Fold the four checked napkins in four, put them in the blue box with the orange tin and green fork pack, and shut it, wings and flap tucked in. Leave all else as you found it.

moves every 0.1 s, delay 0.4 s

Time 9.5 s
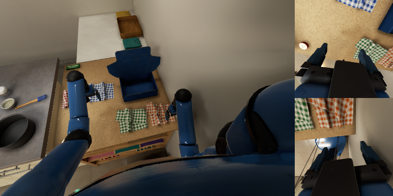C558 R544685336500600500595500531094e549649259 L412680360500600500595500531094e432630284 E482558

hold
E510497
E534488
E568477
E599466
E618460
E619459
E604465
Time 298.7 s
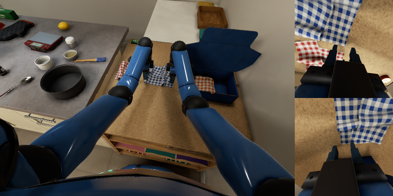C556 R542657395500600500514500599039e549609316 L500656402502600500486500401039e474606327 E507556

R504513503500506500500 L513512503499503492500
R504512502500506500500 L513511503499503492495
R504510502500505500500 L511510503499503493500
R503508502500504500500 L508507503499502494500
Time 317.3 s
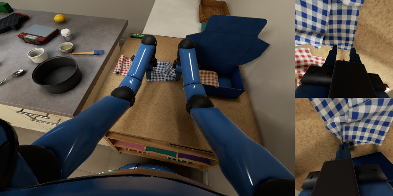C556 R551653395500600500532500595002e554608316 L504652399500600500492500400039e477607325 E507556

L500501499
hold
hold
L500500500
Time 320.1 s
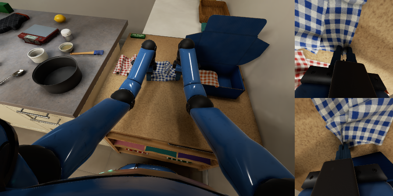C556 R550653395500600500532500595002e554608316 L504657399500600500495500400016e476609324 E507556

hold
L500503500500500500497
hold
hold
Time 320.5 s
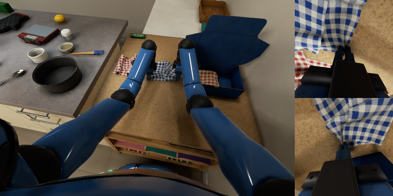C556 R551653395500600500532500595002e554608317 L504657399500600500494500400009e476609324 E507556

L500503499500500500495
hold
hold
hold
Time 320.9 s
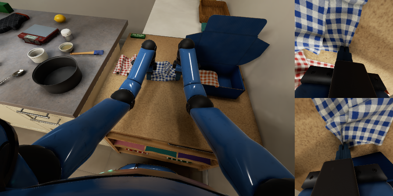C556 R551653395500600500532500595002e554608316 L504657399500600500494500400002e476609324 E507556

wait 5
R500500499501499500500 L498503498
R500500498501497500500 L497502498
R500500497501496500500 L495500498500501501500
R500500495501494500500 L493498497501502501500
R500500494502493499500 L492495497502503500500
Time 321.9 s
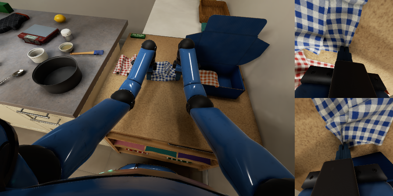C556 R551653395500600500532500595002e554609316 L504657399500600501494501400002e476610324 E507556

R500499494502492499500 L492493497502503500500
R499499494502492500500 L492494497502503500500
R500499495502494500500 L493495498
R500500496501496500500 L495497499501501500500
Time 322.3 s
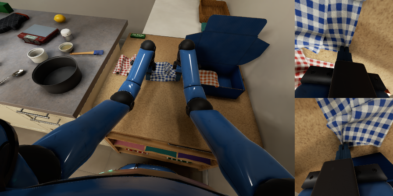C556 R551653393500600502525498597002e554613313 L502656397500600502492502400002e475612322 E507556

R500500498500497500500 L497497499501501500500
R500500499500498500500
hold
hold
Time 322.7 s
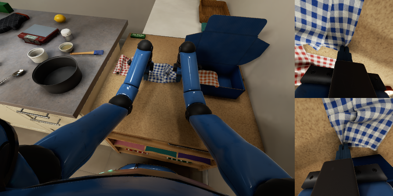C556 R550653391501600505515495599002e554616311 L499654397500600504489504401002e473615321 E507556

hold
R500498500 L500497500
R500494500e500494500 L500494500e500494500
R500489500e500489499 L500490500e500489500
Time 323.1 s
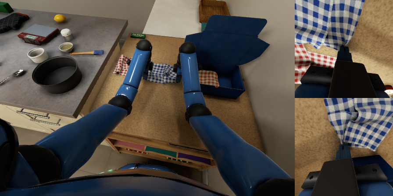C556 R550653390500600505512495599002e554616311 L498653396500600505488505401002e473615321 E507556

R500485499e500486499 L500486499e500485500
R500483499e500483499 L500482499e500482500
R500479500e500480500 L500478500e500479500
R500475500e500479501 L500475500e500478501
R500475500e500479501 L500475500500501500500e500479501
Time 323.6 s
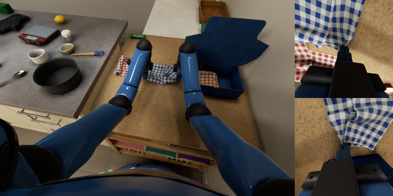C556 R550652390500600505512495599002e554615310 L498653396500600505488505401002e473614320 E507556

R500478499e500480500 L500478500e500480500
R500479499e500480500 L500479500e500480500
R500479500e500480500 L500479500e500480500
R500480500e500481500 L500481500e500481500
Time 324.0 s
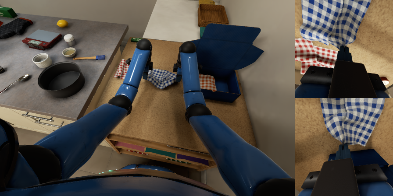C556 R550651390500600505512495599002e554615311 L498652396500600505488505401002e473614321 E507556

R500482500e500481500 L500482499e500482499
R500481500e500481500 L500481499e500481499
R500480499e500481499 L500480500e500480500
R500479499e500480500 L500479500e500479500
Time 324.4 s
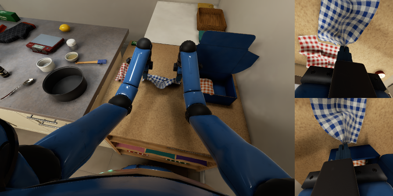C556 R550651390500600505512495599002e554615311 L498651397500600505487505401002e473614321 E507556

R500480500e500480500 L500479500e500480500
R500480500e500481500 L500480500e500481500
R500481500e500481500 L500481500e500481500
R500481500e500481499 L500482499e500481499
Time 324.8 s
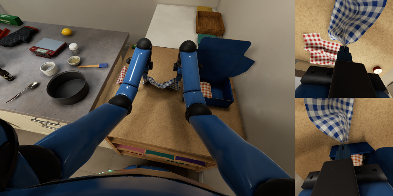C556 R551651390500600505512495599002e554615311 L498652396500600505487505401002e473614321 E507556

R500479499e500480500 L500480499e500480500
R500480499e500480500 L500480500e500480500
R500480500e500480500 L500479500e500480500
R500481500e500481500 L500480500e500481500
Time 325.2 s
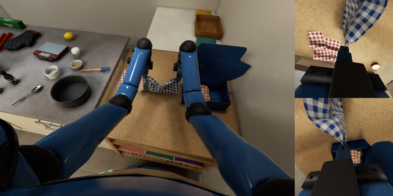C556 R551651390500600505512495599002e554615311 L498652397500600505487505401002e473614321 E507556

R500480500e500481500 L500480500e500481500
R500480499e500481500 L500480500e500481500
R500479500e500481500 L500480499e500481500
R500481500e500481500 L500481499e500481500
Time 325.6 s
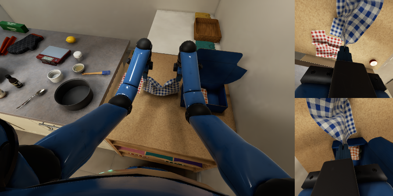C556 R551651390500600505512495599002e554615311 L498652397500600505487505401002e473614321 E507556

R500482499e500481499 L500482500e500481500
R500480499e500481499 L500480500e500480500
R500479500e500480500 L500479500e500480500
R500480500e500480500 L500480499e500481500
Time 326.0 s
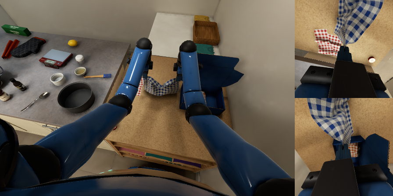C556 R551651390500600505512495599002e554615311 L498651396500600505487505401002e473614321 E507556

R499481500e500481500 L500481499e500481499
R499483500e500481499 L500483500e500481499
R500486499e500482498 L500486500e500482499
R500491499e500488498 L500491500e500488499
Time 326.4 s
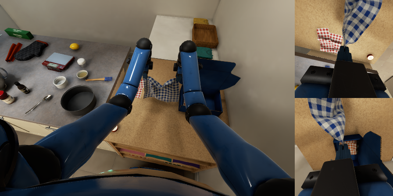C556 R551651390500600505512495599002e554615311 L498652397500600505487505401002e473614321 E507556

R500495500e500495500 L500495499e500495499
hold
hold
hold
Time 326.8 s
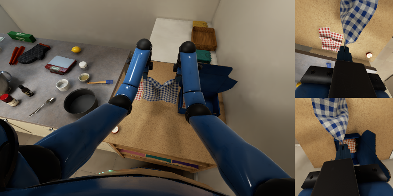C556 R550653390501600505512495599002e554616310 L498653397500600505487505401002e473615321 E507556

hold
hold
hold
hold
